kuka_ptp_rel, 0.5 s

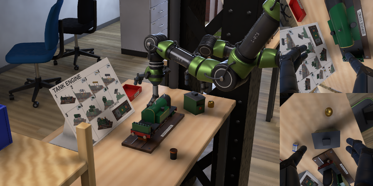R joints -6 0 98 -23 -65 -144, 526 -215 982, 0 0 -100, -89 45 0, 104, tips 0 -62 146, 12 59 147, -12 60 147. L joints -15 22 81 -8 -111 -14, 640 88 1052, 49 -15 -86, -75 43 -50, 100, tips 0 59 145, 12 -58 147, -12 -57 147. Torso joints 830. Base. Camera -81 1423 1756, 44 -79 -42, -88 -48 -2

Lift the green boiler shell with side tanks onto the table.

R: GRIP(104.3)
L: PTP_REL {A1 -5.68, A2 1.15, A3 -1.33, A4 -21.65, A5 0.06, A6 -44.44}
L: GRIP(100.1)
